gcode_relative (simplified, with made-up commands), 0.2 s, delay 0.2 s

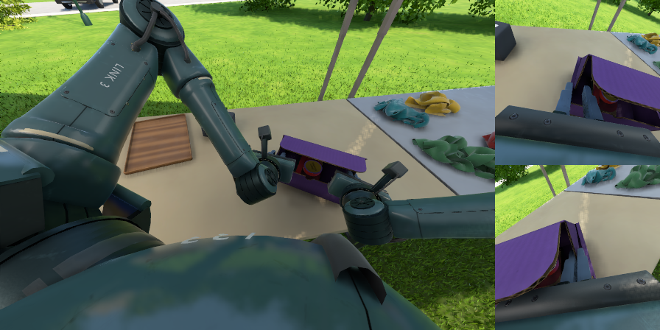R 476 -104 105, 89 -3 -45, -7 -99 -7, 2. L 448 103 122, 89 4 -46, 7 -100 5, 19. Base. Head 26 49. Camera 100 34 470, 59 29 -75, 44 -90 0

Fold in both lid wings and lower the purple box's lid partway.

T1 G91 G1 X0.0 Y0.0 Z0.0 A0.0 B0.0 C0.0 S3.9
T2 G91 G1 X0.7 Y20.7 Z12.5 A-3.3 B9.2 C-5.9 S44.5
